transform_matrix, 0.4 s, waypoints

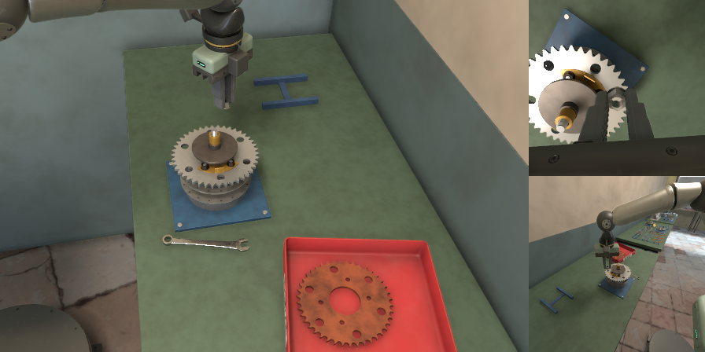R 607 89 178, 0 0 -100, 77 64 0, 17. Camera 487 -669 777, 18 66 -73, 97 -22 4
matrix: -0.636 0.772 0.005 0.607 0.772 0.636 0.002 0.089 -0.001 0.005 -1.000 0.178; gripper: 0.017

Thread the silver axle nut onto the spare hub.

matrix: -0.848 0.531 -0.001 0.580 0.531 0.848 -0.003 0.026 -0.001 -0.003 -1.000 0.193; gripper: 0.000
